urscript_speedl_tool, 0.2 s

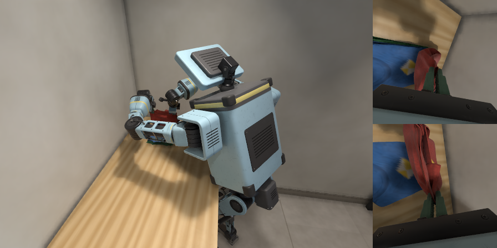R -86 681 1227, -1 84 55, 9 -54 84, 7. L -242 682 1245, 11 84 53, 8 -54 84, 6. Base. Camera 1650, 0 54 84, 100 -1 0

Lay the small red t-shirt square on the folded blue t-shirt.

speedl(in_tool([0.000, -0.077, 0.010, -0.08, -0.02, -0.02]), a=5) # right
rq_move(243) # right
speedl(in_tool([0.001, -0.074, 0.006, -0.04, -0.01, 0.04]), a=5) # left
rq_move(240) # left
set_base([0.000, 0.000, 0.00])
